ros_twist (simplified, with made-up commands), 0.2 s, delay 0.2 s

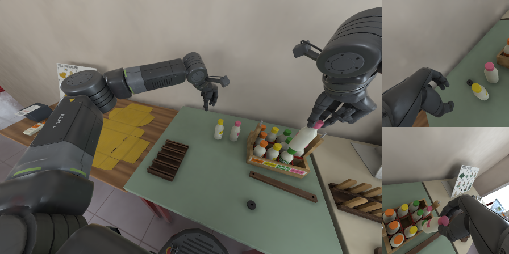R 479 -205 268, 0 1 -100, 55 -83 0, 18, tips 15 30 124, 23 62 125, 6 62 125, -10 43 56, -22 42 51. L 597 132 174, 0 0 -100, -97 24 0, 36, tips 15 -21 124, 24 -72 126, 7 -72 125, -10 -40 66, -22 -39 59. Base. Camera 102 30 514, 67 27 -69, 35 -94 -2

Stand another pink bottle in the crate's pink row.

right_twist: {linear: {x: 0.018, y: -0.056, z: -0.189}, angular: {x: 0.02, y: 0.02, z: -0.46}}
right_gripper: {position: 0.003}
right_thumb: {thumb_x: 0.000, thumb_y: 0.000, thumb_z: 0.000}
right_index: {index_x: 0.000, index_y: 0.000, index_z: 0.000}
right_middle: {middle_x: 0.000, middle_y: 0.000, middle_z: 0.000}
right_ring: {ring_x: 0.000, ring_y: 0.000, ring_z: 0.000}
right_little: {little_x: 0.000, little_y: 0.000, little_z: 0.000}
left_twist: {linear: {x: 0.002, y: -0.001, z: -0.001}, angular: {x: 0.00, y: 0.00, z: 0.00}}
left_gripper: {position: 0.036}
left_thumb: {thumb_x: 0.000, thumb_y: 0.000, thumb_z: 0.000}
left_index: {index_x: 0.000, index_y: 0.000, index_z: 0.000}
left_middle: {middle_x: 0.000, middle_y: 0.000, middle_z: 0.000}
left_ring: {ring_x: 0.000, ring_y: 0.000, ring_z: 0.000}
left_little: {little_x: 0.000, little_y: 0.000, little_z: 0.000}
cmd_vel: {linear: {x: 0.000, y: 0.000}, angular: {z: 0.00}}
